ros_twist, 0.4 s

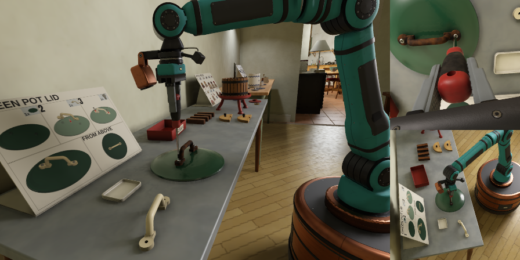R 806 -78 212, 0 0 -100, 50 87 0, 31. Camera 924 527 319, -27 -92 -28, -96 29 -5

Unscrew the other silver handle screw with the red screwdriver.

twist: {linear: {x: 0.003, y: 0.004, z: 0.000}, angular: {x: 0.01, y: -0.01, z: -2.02}}
gripper: {position: 0.022}
